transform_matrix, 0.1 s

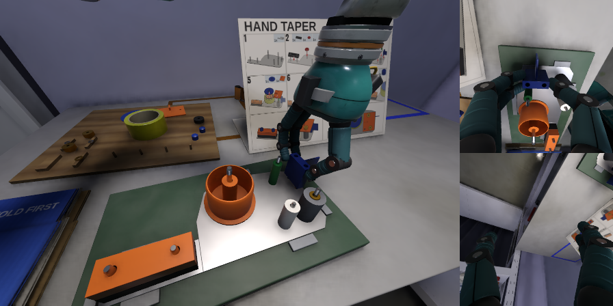R 344 -250 275, 32 -12 -94, 35 94 0, 126, tips 0 -75 146, 12 74 147, -12 74 147. L 406 22 77, -5 0 -100, -70 -72 3, 34, tips 0 26 145, 12 -25 146, -12 -25 146. Base. Head 28 40. Camera 183 40 254, 68 36 -64, 47 -88 0
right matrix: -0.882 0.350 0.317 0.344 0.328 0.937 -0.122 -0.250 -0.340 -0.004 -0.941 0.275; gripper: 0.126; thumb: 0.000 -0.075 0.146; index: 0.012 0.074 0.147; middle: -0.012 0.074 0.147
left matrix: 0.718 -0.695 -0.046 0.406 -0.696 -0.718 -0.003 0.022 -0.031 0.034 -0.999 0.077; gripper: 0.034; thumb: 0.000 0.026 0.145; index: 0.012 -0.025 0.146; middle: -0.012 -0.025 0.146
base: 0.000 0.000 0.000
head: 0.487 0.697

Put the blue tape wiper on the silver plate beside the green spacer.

right matrix: -0.881 0.350 0.317 0.344 0.328 0.937 -0.123 -0.250 -0.340 -0.004 -0.941 0.275
left matrix: 0.717 -0.695 -0.044 0.406 -0.696 -0.718 -0.004 0.022 -0.029 0.033 -0.999 0.069; gripper: 0.019; thumb: 0.000 0.013 0.141; index: 0.012 -0.016 0.144; middle: -0.012 -0.015 0.144
head: 0.487 0.696
